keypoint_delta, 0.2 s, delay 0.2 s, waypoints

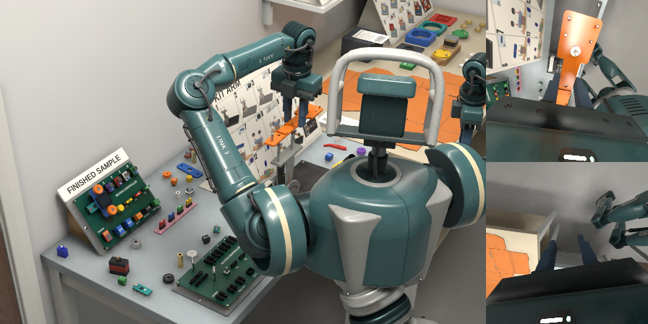R 555 977 1592, 0 100 0, -20 0 -98, 40. L 125 873 1531, 0 100 1, 84 0 -55, 27. Base. Camera 1935, 0 54 84, 100 0 0

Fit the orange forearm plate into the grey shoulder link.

R499500500500501500501501500 L502509500487500506506499494 B500500500
